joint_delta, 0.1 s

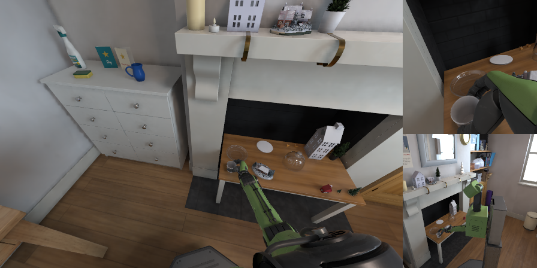R joints 8 18 59 -13 80, 571 -335 62, 60 37 -71, 53 -85 0, 51, tips 15 13 124, 24 79 125, 7 78 125, -10 42 57. Torso joints 564. Base. Head -14 45. Camera 129 -20 852, 69 -17 -70, -25 -97 0

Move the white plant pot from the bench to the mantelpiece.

R485508550464509485t501510499i499495499m500496499r500500500 E500499
